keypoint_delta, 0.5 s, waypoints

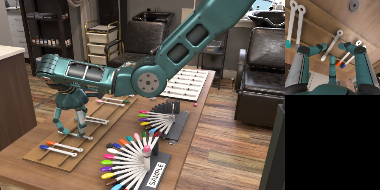R -218 458 729, 0 100 0, -35 0 -94, 38, tips 0 -27 152, 24 14 153, -24 14 152. Base. Camera 1401, 0 42 91, 100 0 0

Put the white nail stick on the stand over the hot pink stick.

R501511499493499487507500519t500511500i491495500m509495500 B500500500
